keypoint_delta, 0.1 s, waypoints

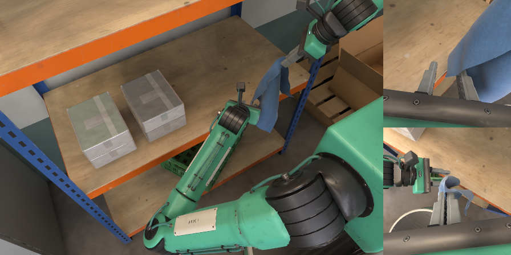R 233 547 610, -50 85 19, 36 0 93, 2. L 149 764 633, 36 57 74, 90 -1 -44, 32. Camera 1412, -6 81 58, 100 7 0

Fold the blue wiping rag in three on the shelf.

R499500500502501504499500495 L501499500499500500499500500
